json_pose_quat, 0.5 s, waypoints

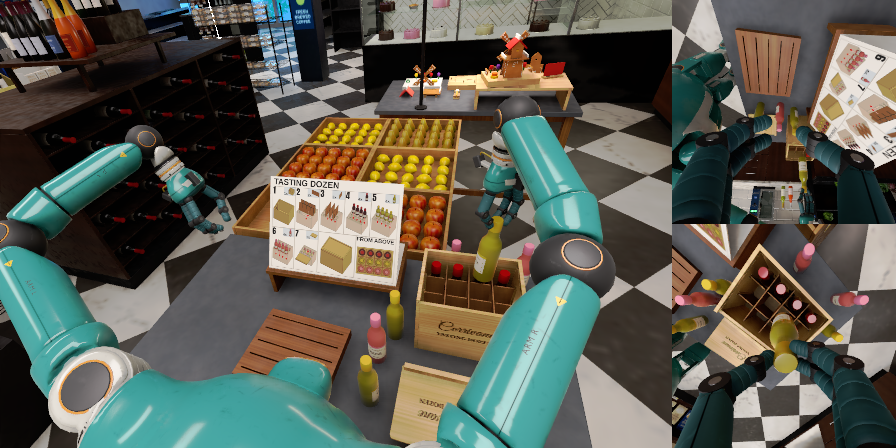R 580 -305 406, 0 -2 -100, 71 -70 1, 16, tips 0 -17 145, 12 14 146, -12 18 147. L 436 316 427, 1 -49 -87, 100 1 1, 26, tips 0 22 146, 12 -21 147, -12 -21 147. Base. Camera -84 -209 902, 73 31 -61, 31 -94 -11
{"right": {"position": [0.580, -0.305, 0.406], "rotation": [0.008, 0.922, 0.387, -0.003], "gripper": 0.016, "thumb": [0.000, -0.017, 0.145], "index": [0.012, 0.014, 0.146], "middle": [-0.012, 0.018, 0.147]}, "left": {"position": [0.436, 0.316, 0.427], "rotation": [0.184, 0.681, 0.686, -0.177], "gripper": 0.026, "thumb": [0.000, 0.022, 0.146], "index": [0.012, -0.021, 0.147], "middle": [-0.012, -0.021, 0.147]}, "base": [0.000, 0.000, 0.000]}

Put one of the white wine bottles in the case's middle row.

{"right": {"position": [0.577, -0.305, 0.239], "rotation": [0.018, 0.922, 0.387, -0.015], "gripper": 0.001, "thumb": [0.000, 0.009, 0.131], "index": [0.012, -0.006, 0.136], "middle": [-0.012, -0.007, 0.135]}, "left": {"position": [0.435, 0.316, 0.427]}}
